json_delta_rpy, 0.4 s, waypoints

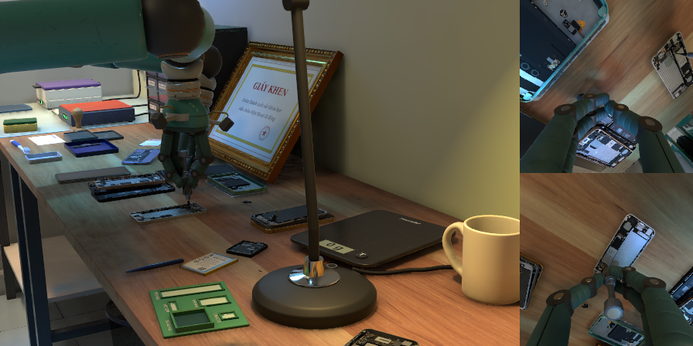R 505 -78 68, 0 0 -100, -57 82 0, 4, tips 0 -10 145, 12 11 146, -12 12 146. L 549 66 34, -28 -12 -95, -70 -65 29, 0, tips 0 6 145, 12 -4 146, -12 -3 146. Base. Camera 71 -1256 391, 43 87 -25, 90 -45 -2

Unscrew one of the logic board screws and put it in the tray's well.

{"right": {"position": {"x": 0.2, "y": 0.1, "z": -4.0}, "grip": 0.00, "thumb": {"thumb_x": 0.0, "thumb_y": 13.4, "thumb_z": -6.2}, "index": {"index_x": 0.0, "index_y": -10.1, "index_z": -4.1}, "middle": {"middle_x": 0.0, "middle_y": -13.1, "middle_z": -5.6}}, "left": {"position": {"x": 0.1, "y": -0.2, "z": -0.2}, "thumb": {"thumb_x": 0.0, "thumb_y": -1.8, "thumb_z": -0.7}, "index": {"index_x": 0.0, "index_y": 1.5, "index_z": -0.8}, "middle": {"middle_x": 0.0, "middle_y": 1.6, "middle_z": -0.5}}}
